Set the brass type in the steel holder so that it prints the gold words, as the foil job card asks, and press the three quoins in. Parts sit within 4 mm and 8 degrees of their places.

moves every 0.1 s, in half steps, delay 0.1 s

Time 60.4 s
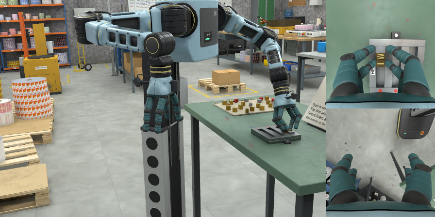C515 R500573502500600500546500589111t519434631i519566631m481566631r481434631e443507552 L626614602511591459403500474025t519521631i519480631m481484630r481517630e624532694

Lm500502498r500499499
Lm500501499
Lm500499500r500501500
Lm500499501
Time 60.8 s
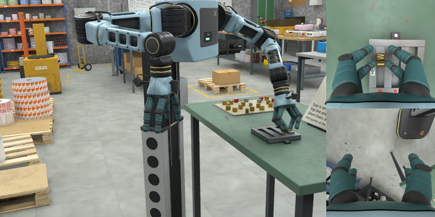C515 R500573502500600500546500589111t519434631i519566631m481566631r481434631e443507552 L626614602511591459403500474029t519523631i519477631m481483629r481518629e624532694

Lm500498501r500501501
Lm500498501r500503502
Lm500497501r500504502
Lm500497501
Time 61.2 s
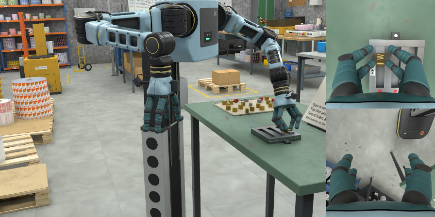C515 R500573502500600500546500589111t519434631i519566631m481566631r481434631e443507552 L626614602511591459403500474029t519523631i519477631m481481630r481520630e624532694

Lm500497501
L499496502
L499488502
L499474502
L499456504
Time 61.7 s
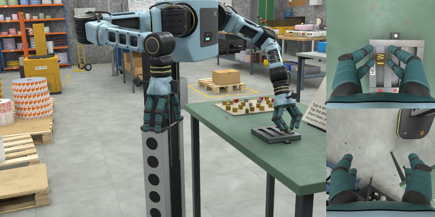C515 R500573502500600500546500589111t519434631i519566631m481566631r481434631e443507552 L626614602511591459403500474029t519523631i519477631m481478631r481522631e624532694

L492446518500506500500
L478446558500518500500
L462456601500532500500
L450468633500540500500
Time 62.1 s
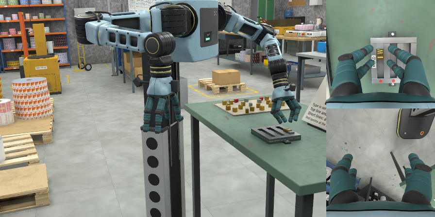C515 R500573502500600500546500589111t519434631i519566631m481566631r481434631e443507552 L624606606509591459402500479029t519523631i519477631m481478631r481522631e623528698

L443478648500546500500
L442484652500546500500
L440490651500548500500
L440492651501548503500
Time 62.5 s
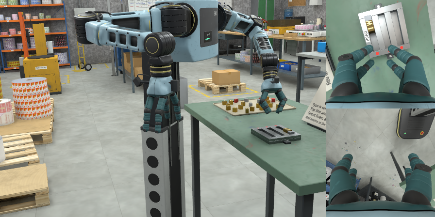C515 R500573502500600500546500589111t519434631i519566631m481566631r481434631e443507552 L617602626501591458400501499029t519523631i519477631m481478631r481522631e614518717

L443496650501548503500
L442498652501548503500
L442500652499548502500e387434555
L442502652500546500500
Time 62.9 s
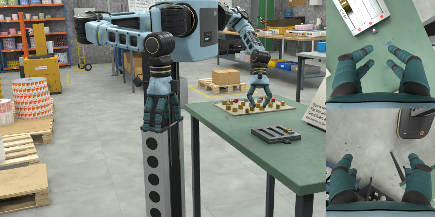C515 R500573502500600500546500589111t519434631i519566631m481566631r481434631e443507552 L607601652489591460404500527029t519523631i519477631m481478631r481522631e597507731

L444504652500546500500
L444506652500546500500
L444510652499548502500
L445512650499548502500e436458505
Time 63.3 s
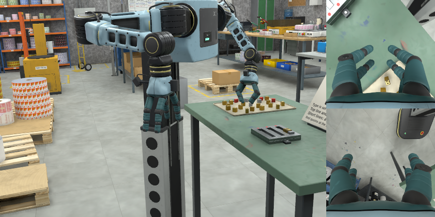C515 R500573502500600500546500589111t519434631i519566631m481566631r481434631e443507552 L598602676480591463413501550029t519523631i519477631m481478631r481522631e580496737

L447516643499542502500e442472503
L455520624500530500500
L466522596
L480516559502508501500
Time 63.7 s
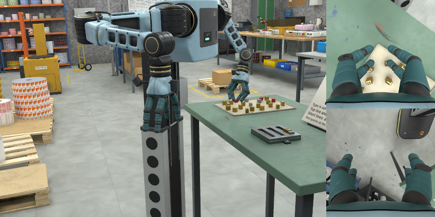C515 R500573502500600500546500589111t519434631i519566631m481566631r481434631e443507552 L590604697473591468426501567029t519523631i519477631m481478631r481522631e571491738

hold
hold
hold
hold
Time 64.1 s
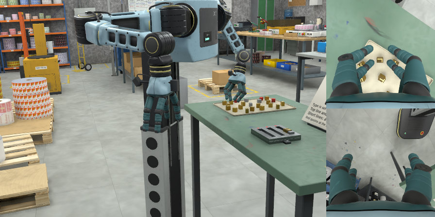C515 R500573502500600500546500589111t519434631i519566631m481566631r481434631e443507552 L588606703472591469427501569029t519523631i519477631m481478631r481522631e569491738

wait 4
L503502499
hold
hold
L501500498
